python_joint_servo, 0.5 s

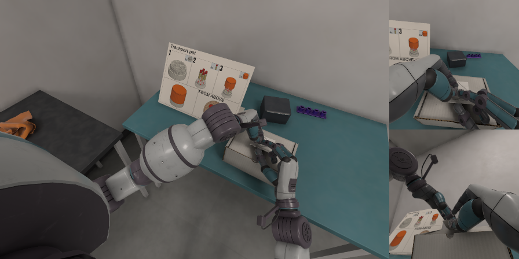R joints -4 7 -13 116 135 -20 -96, 541 2 146, 65 74 -18, 48 -20 86, 6, tips 21 39 154, 24 77 155, 9 54 93. L joints 25 24 -29 128 15 -78 70, 589 26 138, 16 -55 -82, -96 -28 0, 0, tips 21 -47 151, 27 -64 155, 9 -54 85. Torso joints 549. Base. Head 29 50. Camera 120 38 674, 56 31 -77, 48 -88 0
right.servo_j([-0.070, 0.125, -0.223, 2.017, 2.358, -0.342, -1.677])
right.gripper.move(0.006)
right.move_thumb(0.021, 0.039, 0.154)
right.move_index(0.024, 0.077, 0.155)
right.move_middle(0.009, 0.054, 0.093)
left.servo_j([0.437, 0.427, -0.499, 2.226, 0.268, -1.358, 1.225])
left.gripper.move(0.000)
left.move_thumb(0.021, -0.047, 0.151)
left.move_index(0.027, -0.064, 0.155)
left.move_middle(0.009, -0.054, 0.085)
torso.move(0.549)
base.move(0.000, 0.000, 0.000)
head.move(0.503, 0.881)

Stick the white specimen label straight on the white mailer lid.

right.servo_j([-0.070, 0.123, -0.222, 2.016, 2.358, -0.342, -1.678])
right.gripper.move(0.007)
left.servo_j([0.406, 0.433, -0.502, 2.214, 0.257, -1.321, 1.220])
left.move_thumb(0.021, -0.050, 0.151)
left.move_index(0.026, -0.066, 0.155)
